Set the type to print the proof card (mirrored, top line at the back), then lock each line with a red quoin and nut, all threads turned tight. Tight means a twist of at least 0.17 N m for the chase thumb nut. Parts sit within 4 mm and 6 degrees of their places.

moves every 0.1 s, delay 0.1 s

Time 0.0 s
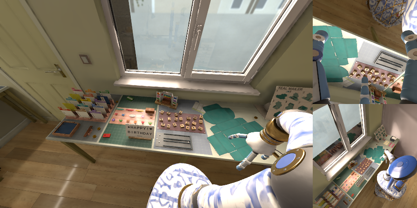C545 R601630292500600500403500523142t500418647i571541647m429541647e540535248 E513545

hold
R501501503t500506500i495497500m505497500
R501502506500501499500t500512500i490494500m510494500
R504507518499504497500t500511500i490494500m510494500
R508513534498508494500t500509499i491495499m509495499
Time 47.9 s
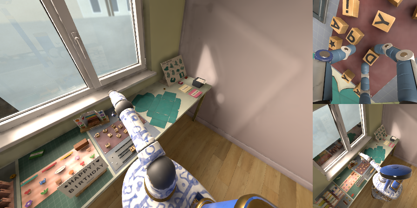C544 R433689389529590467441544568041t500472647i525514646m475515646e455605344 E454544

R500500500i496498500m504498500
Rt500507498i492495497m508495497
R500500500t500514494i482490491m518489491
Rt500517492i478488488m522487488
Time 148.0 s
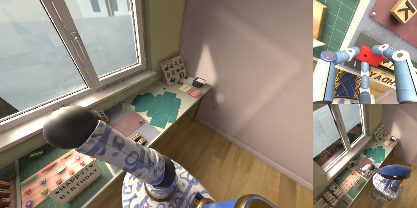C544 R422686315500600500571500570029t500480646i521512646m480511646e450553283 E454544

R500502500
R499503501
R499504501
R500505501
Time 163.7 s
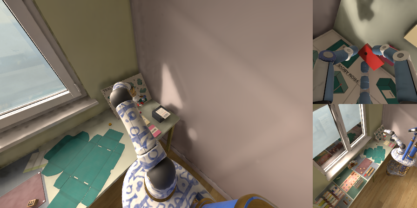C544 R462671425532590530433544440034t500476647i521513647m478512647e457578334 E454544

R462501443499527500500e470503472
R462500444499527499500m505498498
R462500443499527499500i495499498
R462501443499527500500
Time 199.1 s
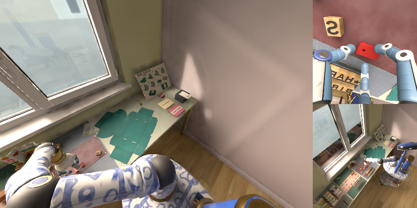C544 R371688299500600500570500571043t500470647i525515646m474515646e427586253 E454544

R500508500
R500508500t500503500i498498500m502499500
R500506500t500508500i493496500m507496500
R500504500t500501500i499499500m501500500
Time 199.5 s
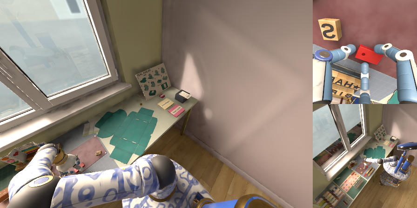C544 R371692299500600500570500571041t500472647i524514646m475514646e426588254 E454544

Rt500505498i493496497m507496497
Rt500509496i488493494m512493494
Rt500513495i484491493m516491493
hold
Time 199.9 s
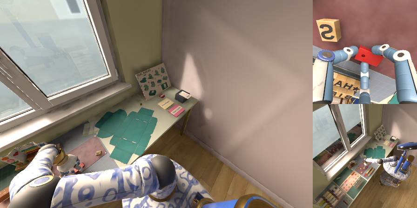C544 R371692299500600500570500571031t500477645i520511645m479511645e426589254 E454544

hold
Rt500509496i486494494m516492493
hold
hold
R500496500
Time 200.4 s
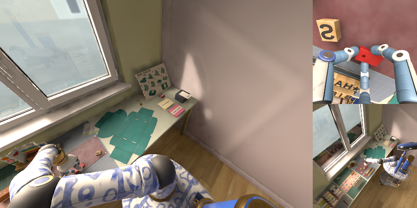C544 R371692299500600500570500571029t500478645i520510645m479511645e426589254 E454544

R501491500
R501486500
R500484500t500508497i485495494
R500486499500501500500
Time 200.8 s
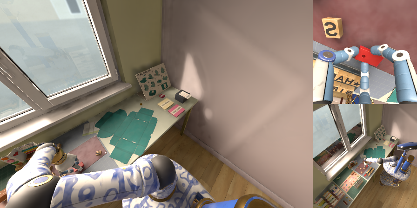C544 R371688299500600500570500571029t500478645i520510645m479511645e427587254 E454544

R500489495
R498493481
R497497466
R496500451500501500500
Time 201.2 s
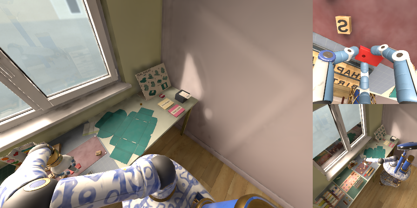C544 R370684293500600500571500570029t500478645i519510645m479511645e429584251 E454544

R494500441i485496494e512505467
R494500435500502499500
R494500434
R494500435500501500500
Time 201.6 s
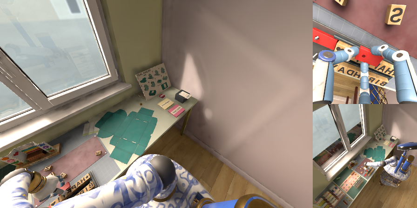C544 R367684267500600500573500569029t500478645i519511645m478511645e434586239 E454544

R494499437500501500500
R494499445499501500500
R496500457499501500500m517493493
R497501474
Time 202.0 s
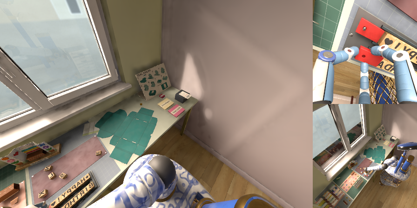C544 R364684242501600500574499568029t500479645i519511645m478511646e438589229 E454544

R499502488
R499503497
R500503500
Ri485496493m518493492
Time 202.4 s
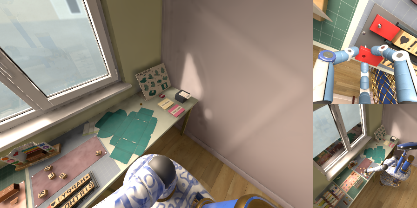C544 R364686237500600500574500567029t500479645i519511645m478512646e439592227 E454544

hold
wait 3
R500500501
R500501501500501500500
R501503502
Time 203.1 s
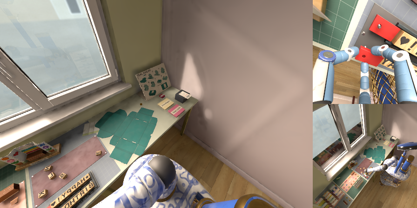C544 R364686237500600500574500567029t500479645i519511645m479512646e439592227 E454544

R501505502e501504497
R501505501
R500505500
R500505500
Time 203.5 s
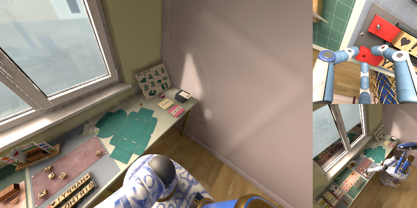C544 R364688238500600500574500567029t500479645i519511645m479512646e439593226 E454544

R500505500t500506497i484497493m519492491
R500505500
R500505500
R500505500m518493492
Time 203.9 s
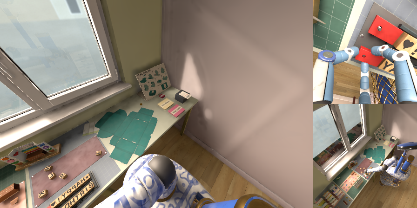C544 R364691238500600500574500567029t500479645i519511645m479512646e438595226 E454544

R501504500t500506498
R501504500
R500503500m519493491
R500502500
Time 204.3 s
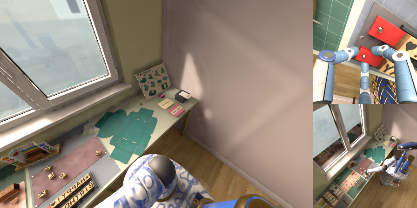C544 R364692238500600500574500567029t500479645i519511645m479512646e438596226 E454544

Rm518494492
Ri484497494
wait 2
R500500500t500503499i492498497m509497497
Rt500499500i499500500m500499500
Ri501500500m499500500
R501500500t500498500i501501500m499501500
Rt500498500i501501500m499501500
R500498500t500498500i501502500m499501500
R500491500m499501500
R500482500m500500499
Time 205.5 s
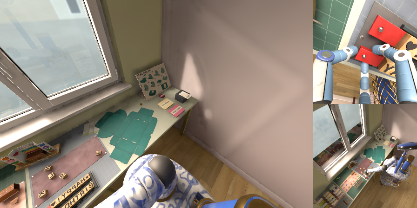C544 R364692238500600500574500567035t500476645i522512646m476513646e438595226 E454544

R500473500t500498500i502501500m500501500
R500466501t500497501m499501501
R501460501t500497501i503501501
R501457500t500497501e509481502
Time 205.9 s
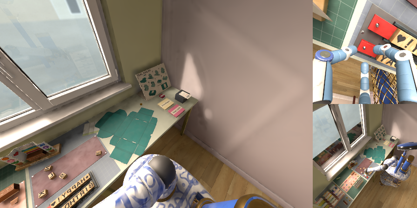C544 R364681238500600500574500567038t500474645i523514646m476514646e440589227 E454544

R500456501e508484502
R501458503500499500500
R504463512500496500500
R508469524500493500500
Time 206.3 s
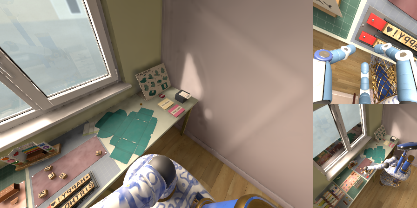C544 R364663238500600500574500567042t500471646i525514647m475514647e444581228 E454544

R514479540500488500500
R518488553500484500500
R521495560500482499500
R522499563501481499500e502481523
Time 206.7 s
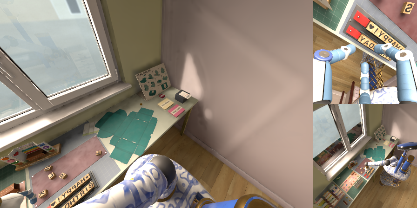C544 R370653254499600499562501579042t500471646i525514647m475514647e447570235 E454544

R521500564501481500500e501484524
R521499564500481500500e499485528
R521499564500481500500
R521500564501481500500
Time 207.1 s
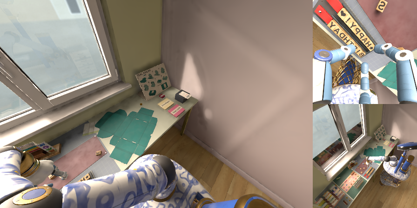C544 R380653282500600499537501593042t500471646i525514647m475514647e448562246 E454544

R521500564501481500500
R521500565501481500500
R520500565500481500500e494498535
R520499565500481500500e493501535
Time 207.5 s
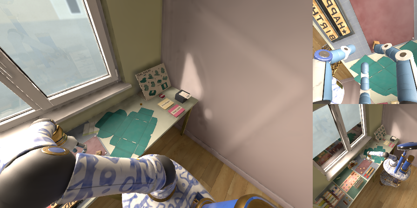C544 R389653310500600500510500600042t500471646i525514647m475514647e447557261 E454544

R520499565501481500500
R520499565501481500500
R519500565501481500500
R519500565501481500500
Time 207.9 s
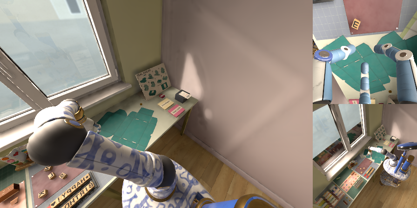C544 R399652338500600499481501598042t500471646i525514647m475514647e445558278 E454544

R519500565501481500500
R519499565501481501500
R519499565500481501500e500518545
R519500565500481501500
